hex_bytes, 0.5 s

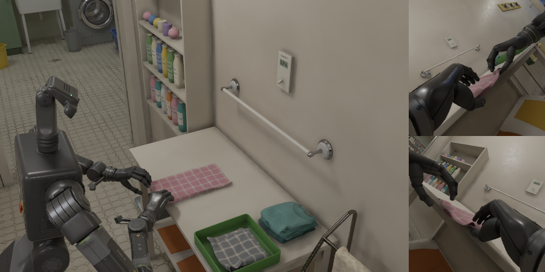R -193 1084 1339, 30 62 73, 23 -79 57, 15, tips 15 33 124, 21 63 125, 4 63 125, -12 63 121, -28 65 110. L -282 1084 1430, 76 62 -22, -59 79 17, 46, tips 14 -17 124, 21 -78 126, 4 -78 125, -13 -78 122, -28 -80 109. Base. Camera 1841, -1 50 86, 100 2 0

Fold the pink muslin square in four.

8077E57F4800800800FFF8229367777F37407BE80D7967D28007AD8018087AD801800800800800800800855800800800800800800800800800800800800800800800800800800
